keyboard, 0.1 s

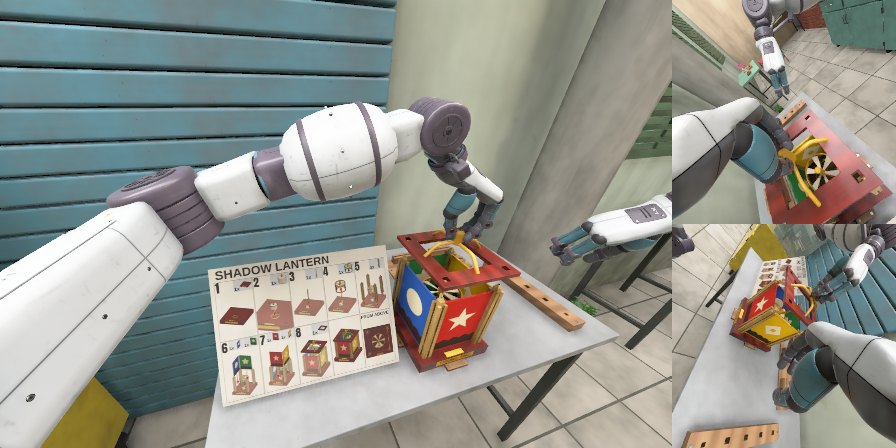R 571 320 427, 6 91 40, -99 1 12, 34, tips 21 31 153, 34 85 154, 9 85 154. L 278 257 433, -2 99 13, -99 0 -14, 11, tips 22 -40 153, 34 -72 155, 9 -71 154. Base. Head 0 29. Camera 589, 0 48 88, 100 0 0

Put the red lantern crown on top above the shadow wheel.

L> f5 x11
